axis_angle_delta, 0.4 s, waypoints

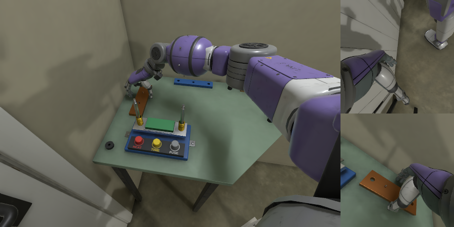R 635 -237 833, -1 0 -100, 70 71 -1, 73, tips 15 3 124, 23 90 125, 6 91 125, -10 40 66. L -34 331 403, -62 17 -76, -78 -7 62, 96, tips 15 12 123, 21 -106 124, 4 -106 125, -13 -107 122. Base. Head -36 50. Camera 149 -45 1308, 52 -38 -77, -59 -81 0

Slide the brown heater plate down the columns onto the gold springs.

right position: 0.0 0.0 -1.7; rotation: -0.22 -0.97 -0.05 0.1; gripper: 7.3; thumb: 0.0 0.0 0.0; index: 0.0 0.0 0.0; middle: 0.0 0.0 0.0; ring: 0.0 0.0 0.0
left position: 0.0 0.0 0.0
base: 0.0 0.0 0.0
head: 0.1 0.0
